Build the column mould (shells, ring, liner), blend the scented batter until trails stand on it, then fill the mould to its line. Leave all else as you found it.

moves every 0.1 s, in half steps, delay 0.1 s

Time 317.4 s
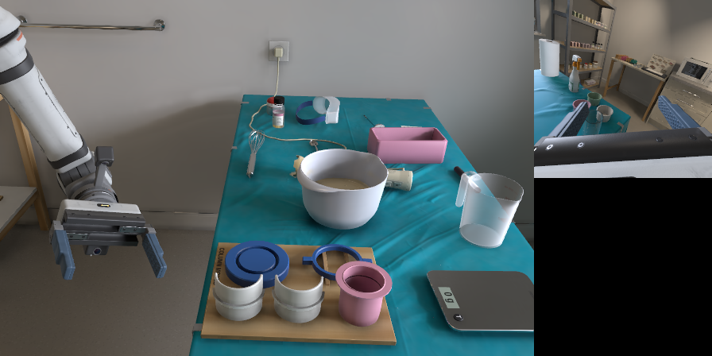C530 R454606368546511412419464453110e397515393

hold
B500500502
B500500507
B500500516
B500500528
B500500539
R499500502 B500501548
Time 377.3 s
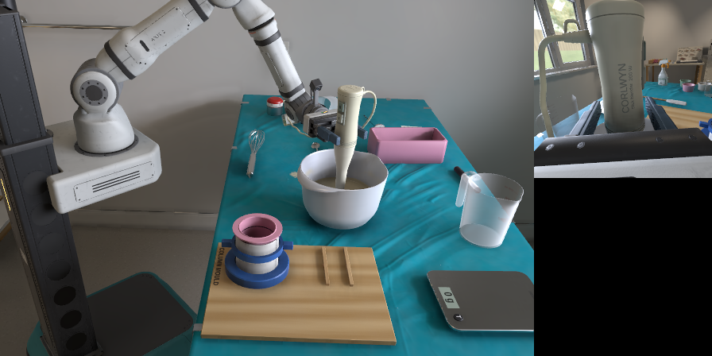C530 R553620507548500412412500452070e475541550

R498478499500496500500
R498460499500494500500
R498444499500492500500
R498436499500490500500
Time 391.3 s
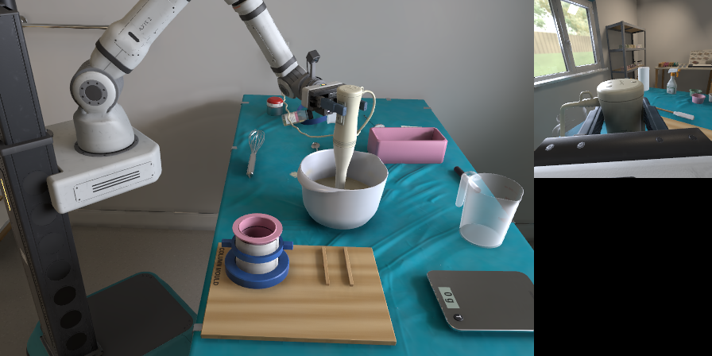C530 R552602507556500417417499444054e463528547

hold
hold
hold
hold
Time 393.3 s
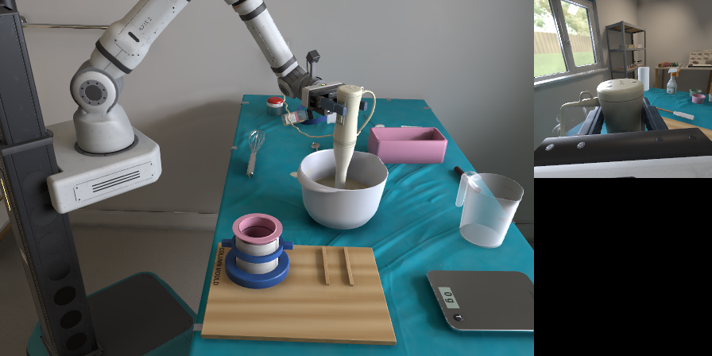C530 R552602507556500417417499444054e463528547

hold
hold
hold
hold
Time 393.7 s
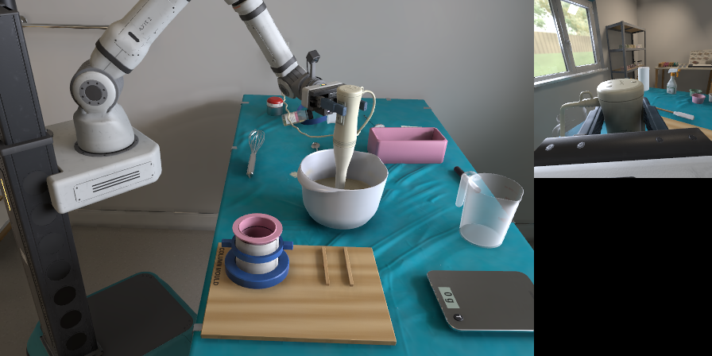C530 R552602507556500417417499444054e463528547

hold
hold
hold
hold
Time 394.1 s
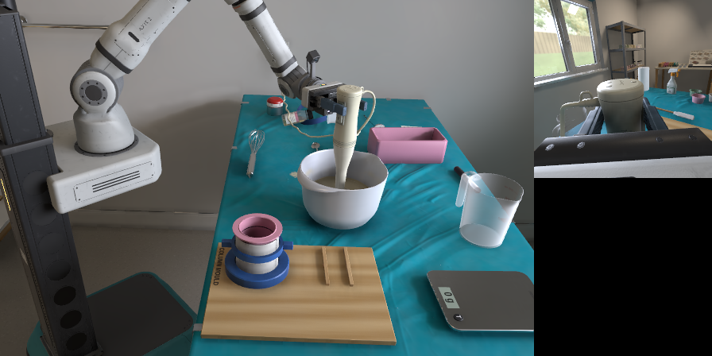C530 R552602507556500417417499444054e463528547

hold
hold
hold
hold
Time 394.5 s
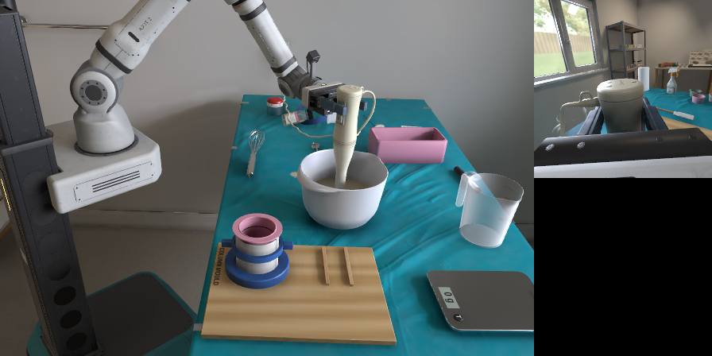C530 R552602507556500417417499444054e463528547

hold
hold
hold
hold
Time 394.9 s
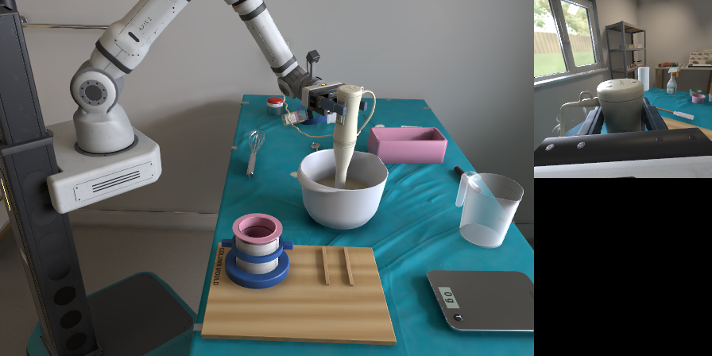C530 R552602507556500417417499444054e463528547

hold
hold
hold
hold
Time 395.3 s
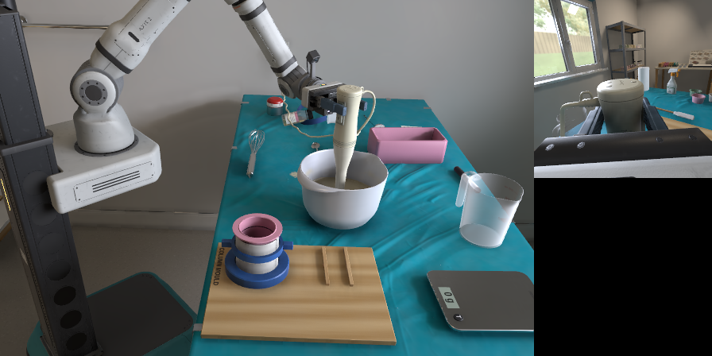C530 R552602507556500417417499444054e463528547

hold
hold
hold
hold
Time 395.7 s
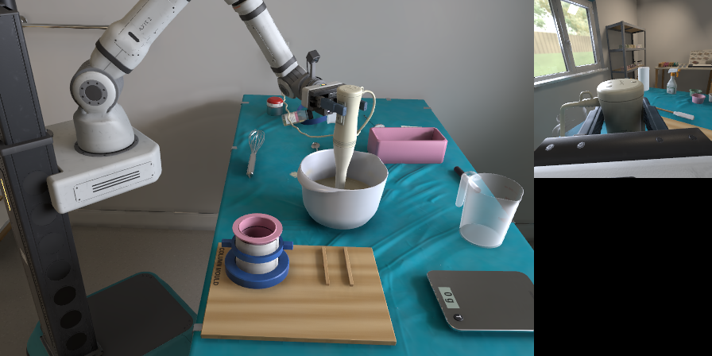C530 R552602507556500417417499444054e463528547

hold
hold
hold
hold
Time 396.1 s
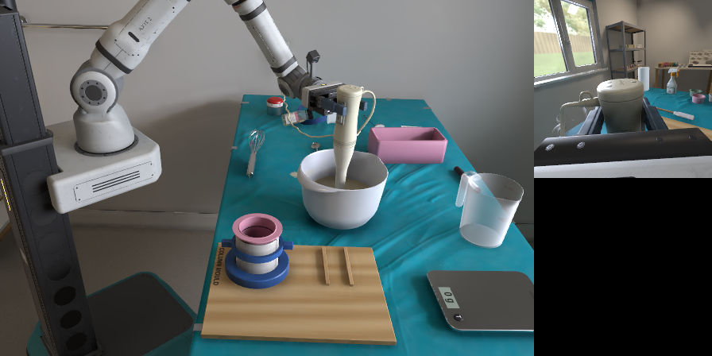C530 R552602507556500417417499444054e463528547

hold
hold
hold
hold
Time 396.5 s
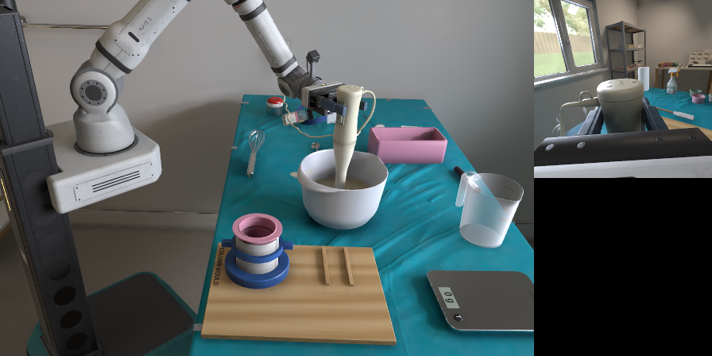C530 R552602507556500417417499444054e463528547

hold
hold
hold
hold
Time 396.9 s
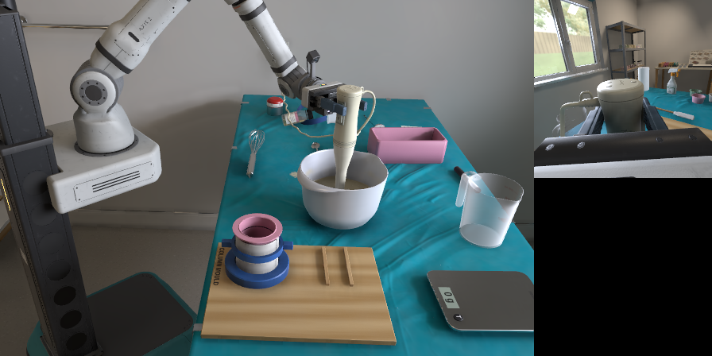C530 R552602507556500417417499444054e463528547

hold
hold
hold
hold
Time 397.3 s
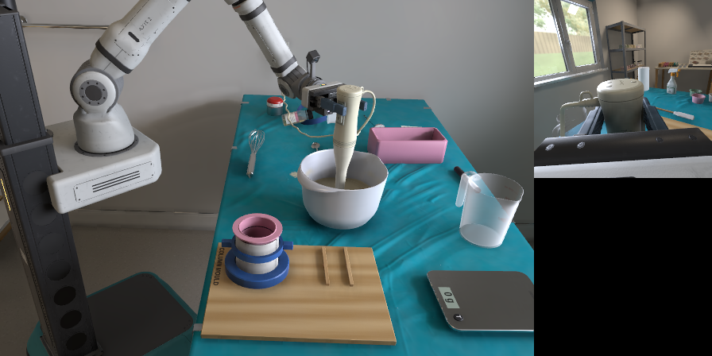C530 R552602507556500417417499444054e463528547

hold
hold
hold
hold
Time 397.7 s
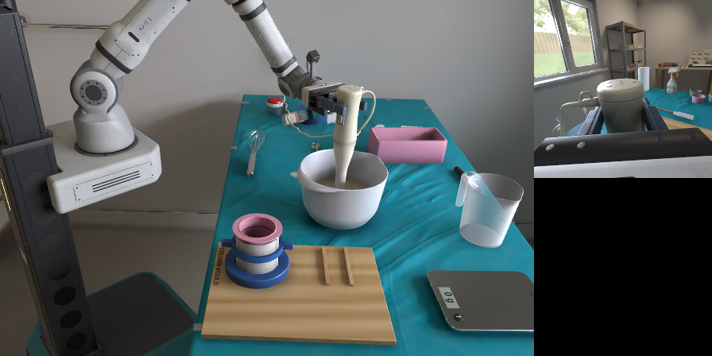C530 R552602507556500417417499444054e463528547

hold
hold
hold
hold
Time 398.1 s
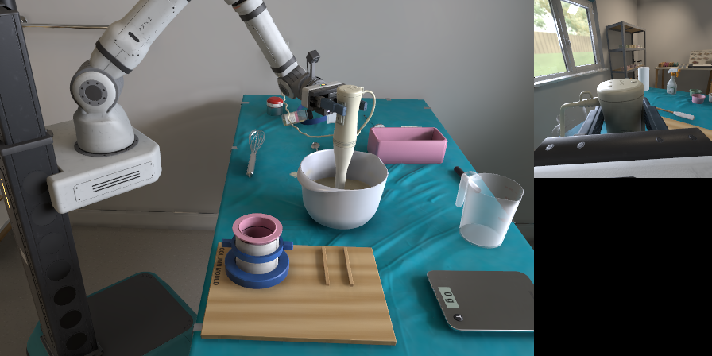C530 R552602507556500417417499444054e463528547

hold
hold
hold
hold
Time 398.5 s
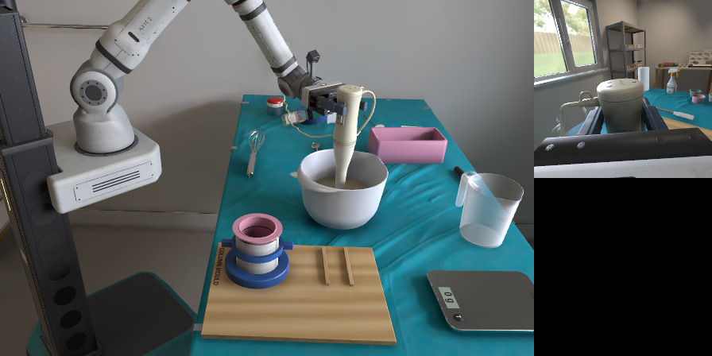C530 R552602507556500417417499444054e463528547

hold
hold
hold
hold
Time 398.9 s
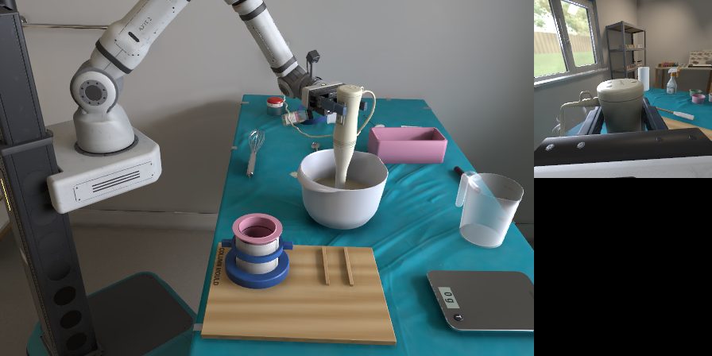C530 R552602507556500417417499444054e463528547

hold
hold
hold
hold
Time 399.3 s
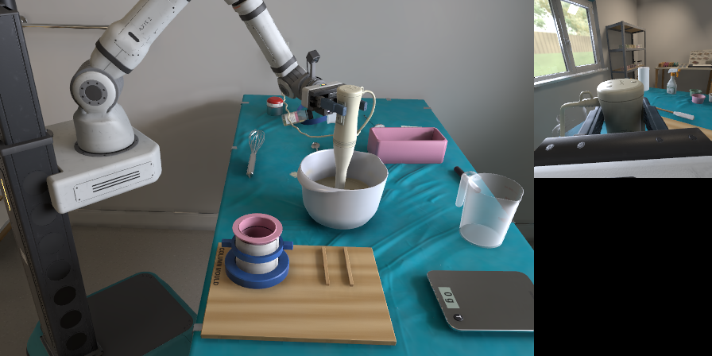C530 R552602507556500417417499444054e463528547

hold
hold
hold
hold
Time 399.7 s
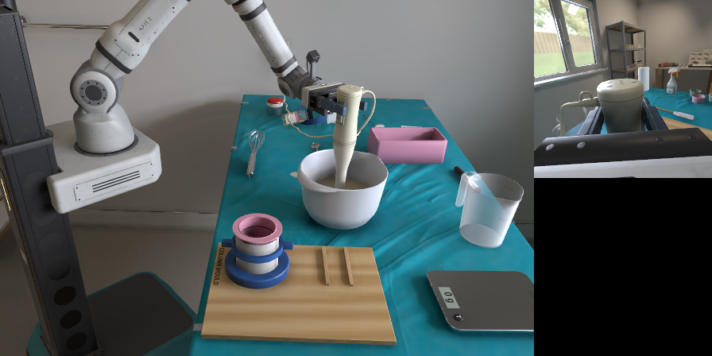C530 R552602507556500417417499444054e463528547

hold
hold
hold
hold
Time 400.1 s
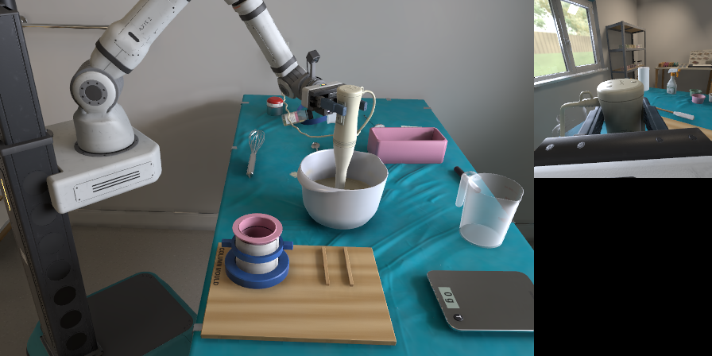C530 R552602507556500417417499444054e463528547

hold
hold
hold
hold
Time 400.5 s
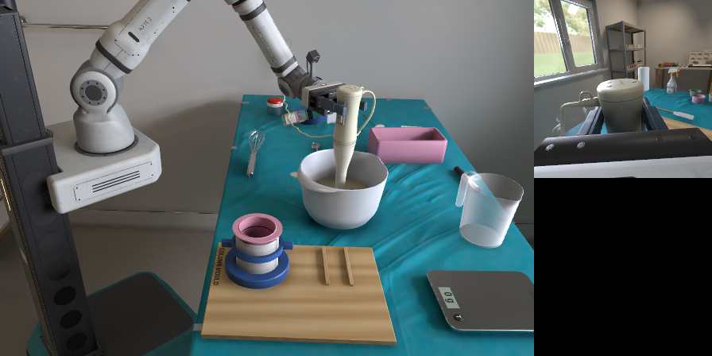C530 R552602507556500417417499444054e463528547

hold
hold
hold
hold
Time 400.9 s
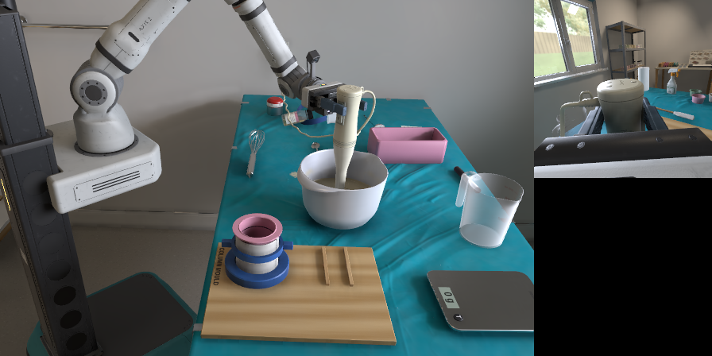C530 R552602507556500417417499444054e463528547

hold
hold
hold
hold
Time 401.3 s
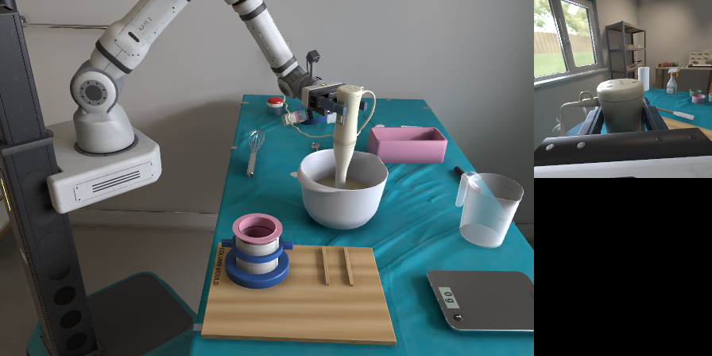C530 R552602507556500417417499444054e463528547

hold
hold
hold
hold
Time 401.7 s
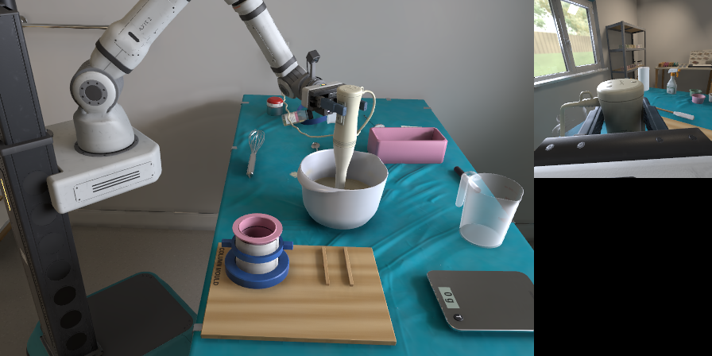C530 R552602507556500417417499444054e463528547

hold
hold
hold
hold
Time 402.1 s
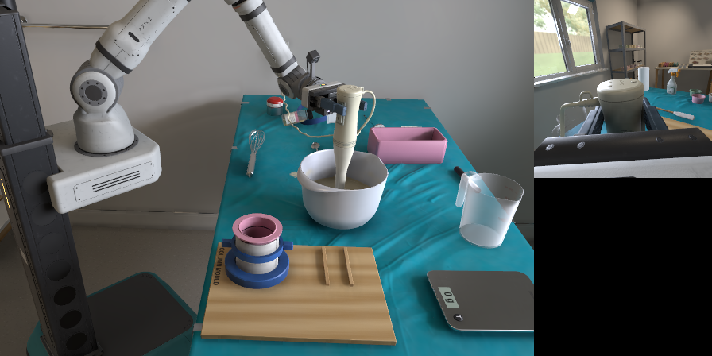C530 R552602507556500417417499444054e463528547

hold
hold
hold
hold
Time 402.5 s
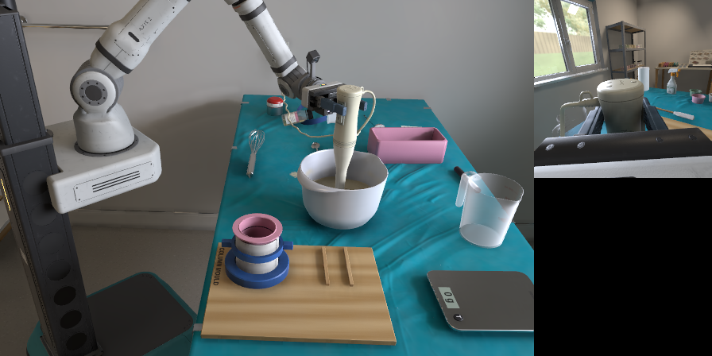C530 R552602507556500417417499444054e463528547

hold
hold
hold
hold
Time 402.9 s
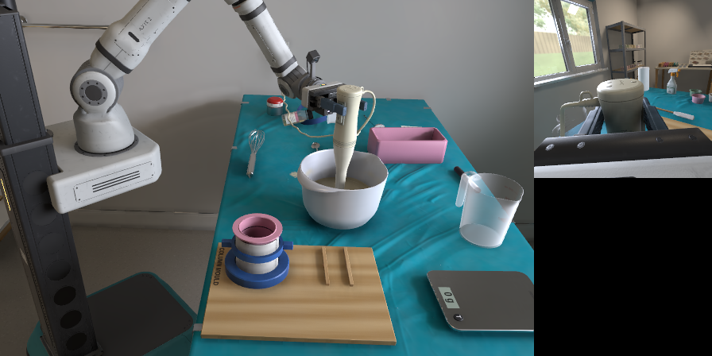C530 R552602507556500417417499444054e463528547

hold
hold
hold
hold
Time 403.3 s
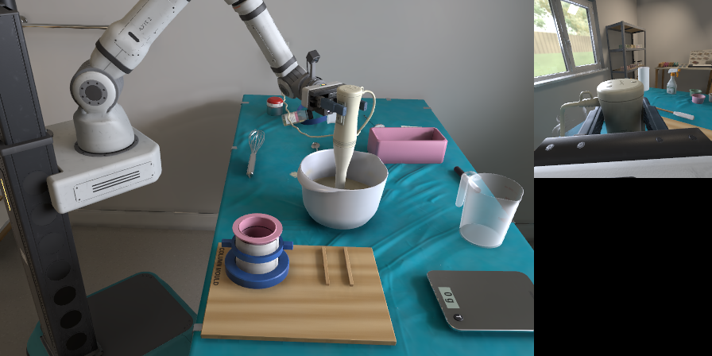C530 R552602507556500417417499444054e463528547

hold
hold
hold
hold
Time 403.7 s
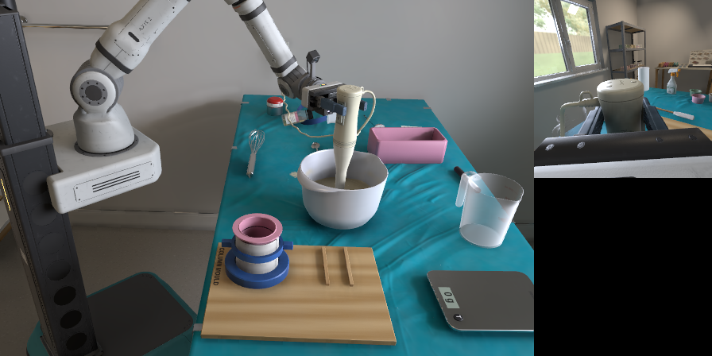C530 R552602507556500417417499444054e463528547

hold
hold
hold
hold
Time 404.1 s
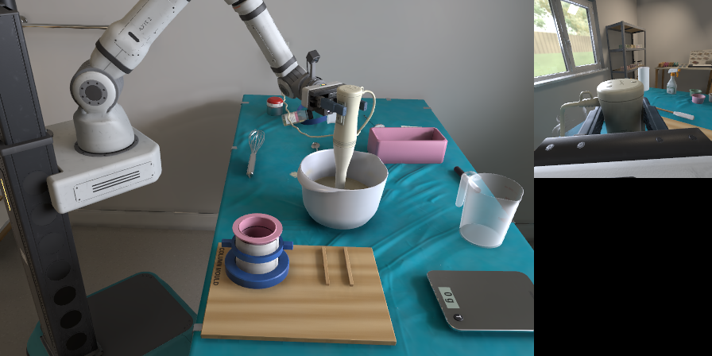C530 R552602507556500417417499444054e463528547

hold
hold
hold
hold
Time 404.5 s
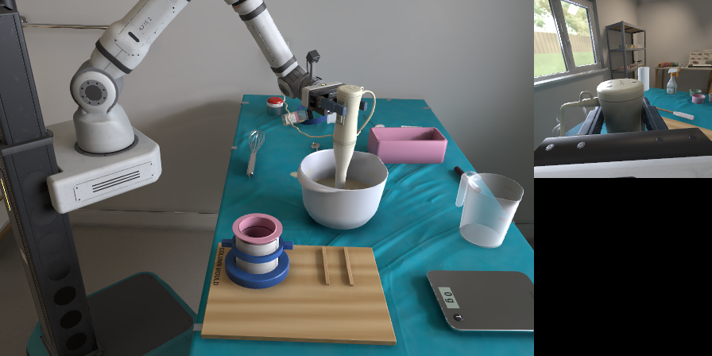C530 R552602507556500417417499444054e463528547

hold
hold
hold
hold
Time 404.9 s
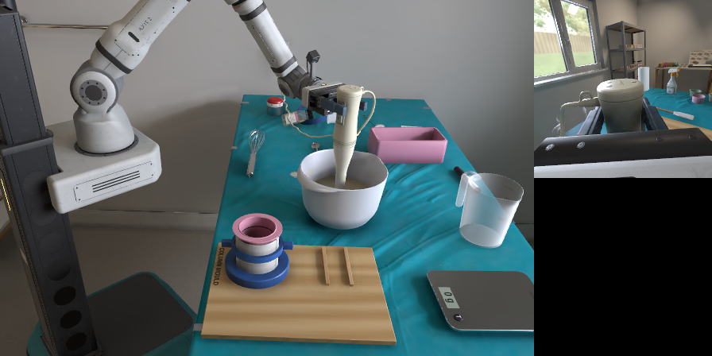C530 R552602507556500417417499444054e463528547

hold
hold
hold
hold
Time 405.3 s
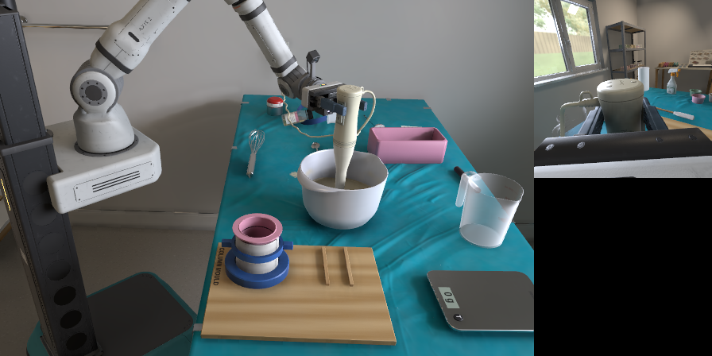C530 R552602507556500417417499444054e463528547

hold
hold
hold
hold
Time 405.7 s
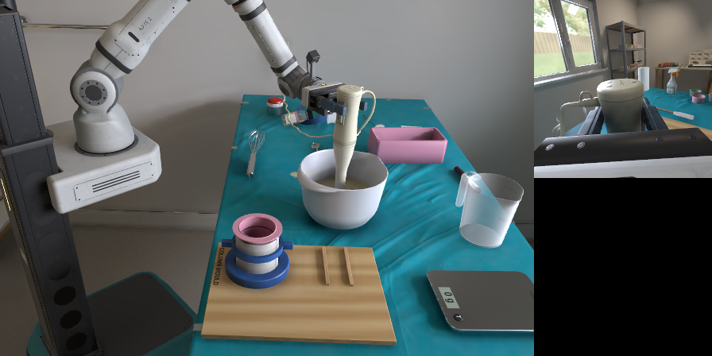C530 R552602507556500417417499444054e463528547

hold
hold
hold
hold
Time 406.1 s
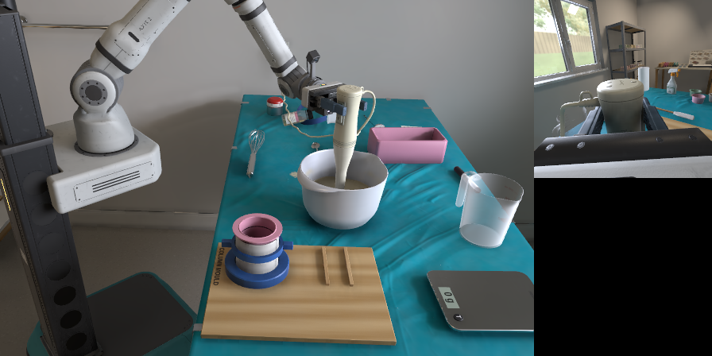C530 R552602507556500417417499444054e463528547

hold
hold
hold
hold
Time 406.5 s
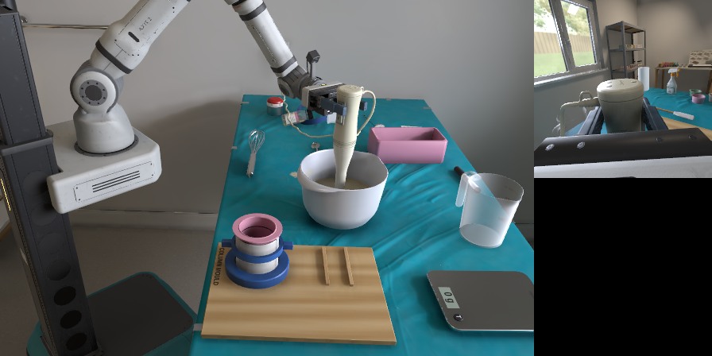C530 R552602507556500417417499444054e463528547

hold
hold
hold
hold
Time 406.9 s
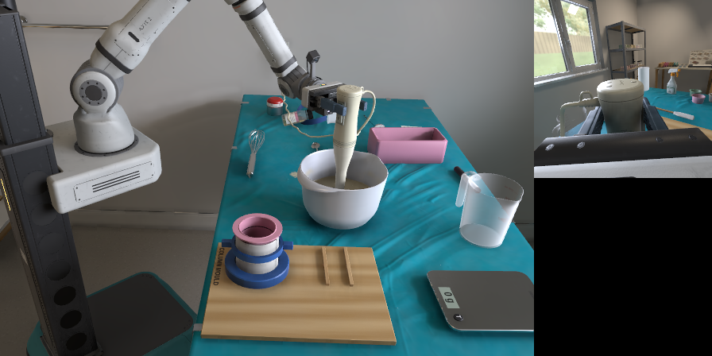C530 R552602507556500417417499444054e463528547

hold
hold
hold
hold
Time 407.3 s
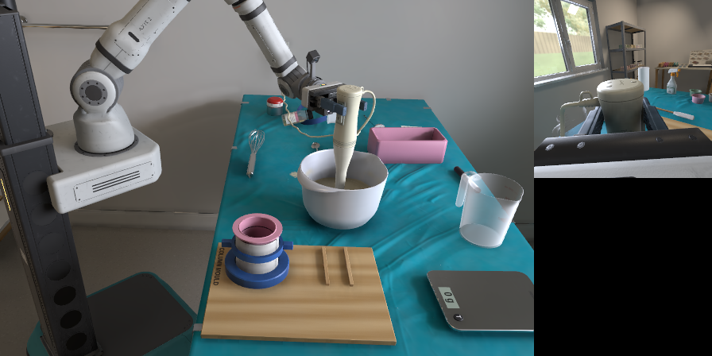C530 R552602507556500417417499444054e463528547

hold
hold
hold
hold
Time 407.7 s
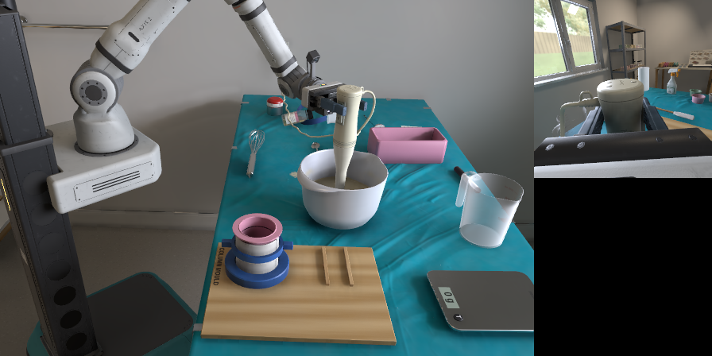C530 R552602507556500417417499444054e463528547

hold
hold
hold
hold
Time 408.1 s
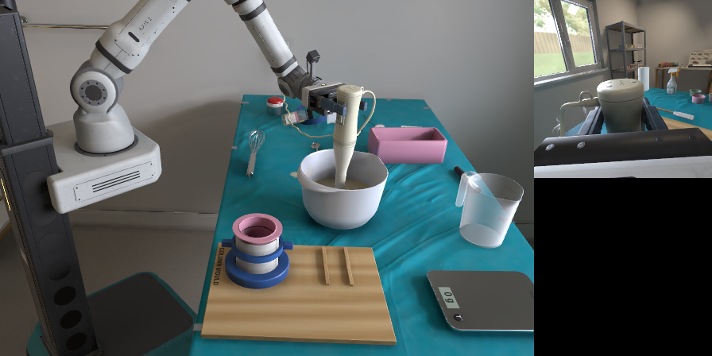C530 R552602507556500417417499444054e463528547

hold
hold
hold
hold
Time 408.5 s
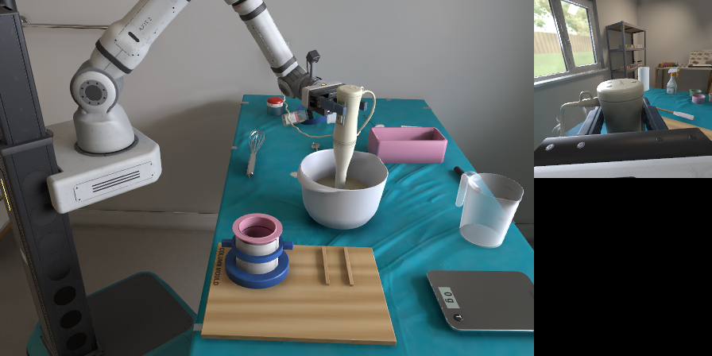C530 R552602507556500417417499444054e463528547

hold
hold
hold
hold
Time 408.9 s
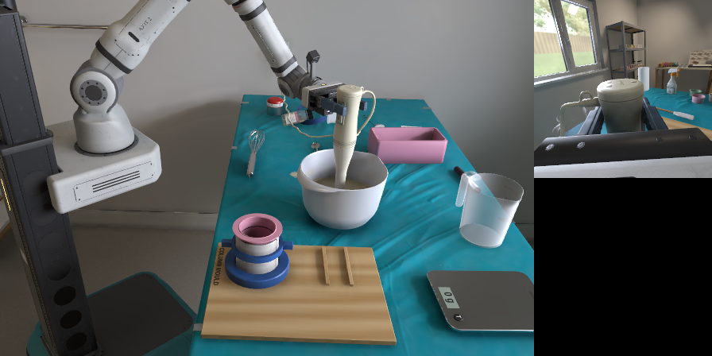C530 R552602507556500417417499444054e463528547

hold
hold
hold
hold
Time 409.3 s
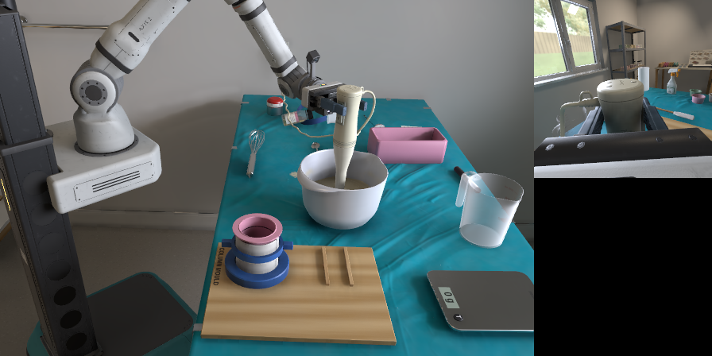C530 R552602507556500417417499444054e463528547

hold
hold
hold
hold
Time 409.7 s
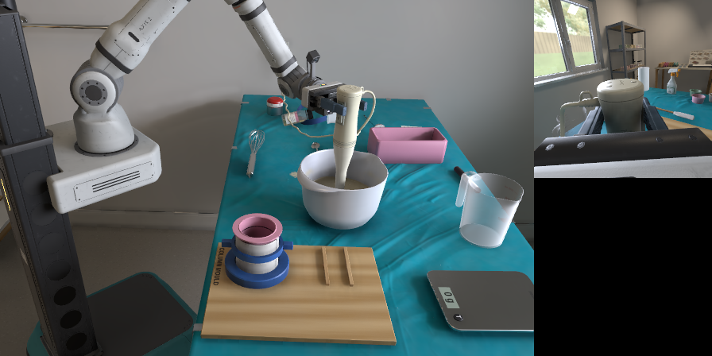C530 R552602507556500417417499444054e463528547

hold
hold
hold
hold
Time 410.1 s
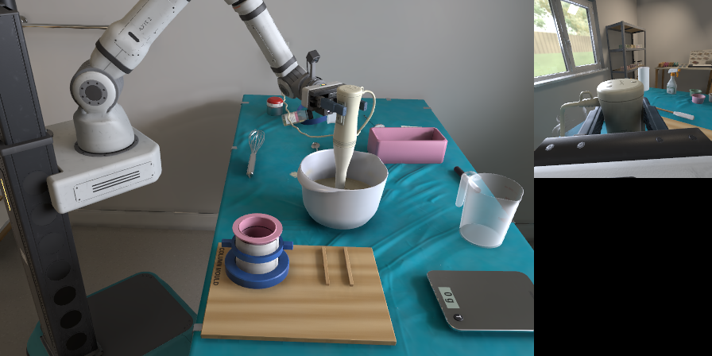C530 R552602507556500417417499444054e463528547

hold
hold
hold
hold
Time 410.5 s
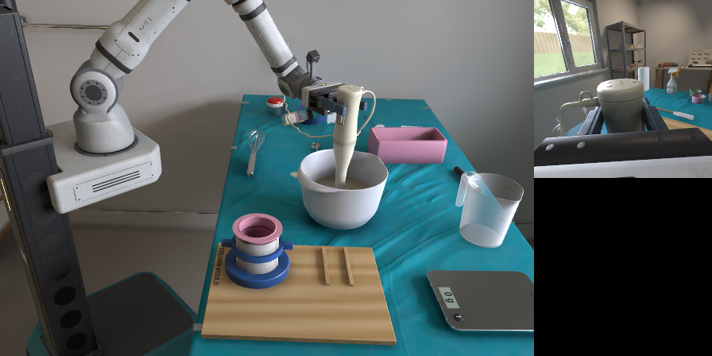C530 R552602507556500417417499444054e463528547

hold
hold
hold
hold
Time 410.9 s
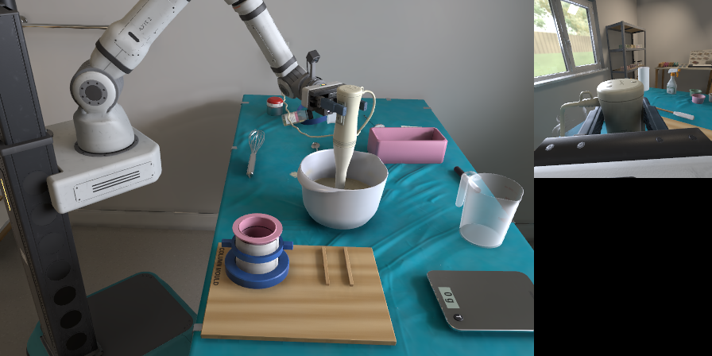C530 R552602507556500417417499444054e463528547

hold
hold
hold
hold
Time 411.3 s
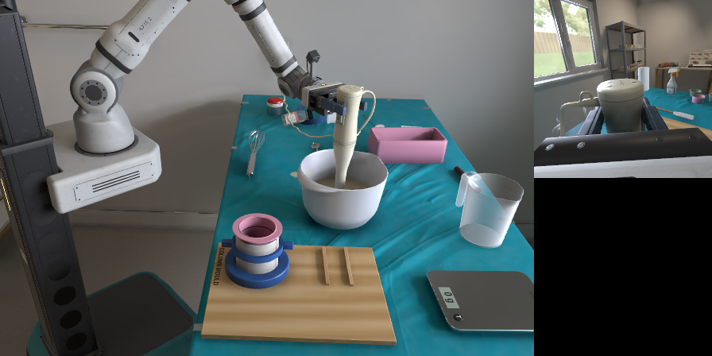C530 R552602507556500417417499444054e463528547

hold
hold
hold
hold
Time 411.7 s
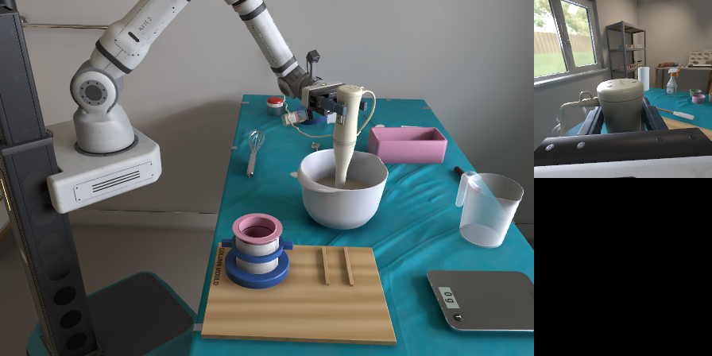C530 R552602507556500417417499444054e463528547

hold
hold
hold
hold
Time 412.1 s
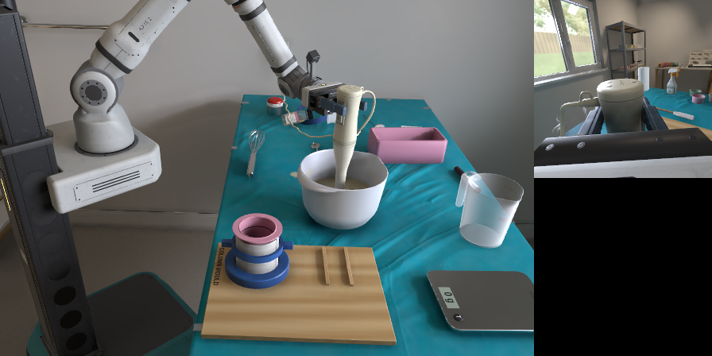C530 R552602507556500417417499444054e463528547

hold
hold
hold
hold
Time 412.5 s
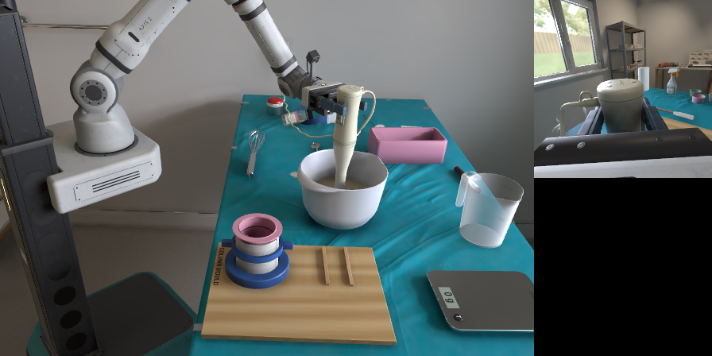C530 R552602507556500417417499444054e463528547

hold
hold
hold
hold
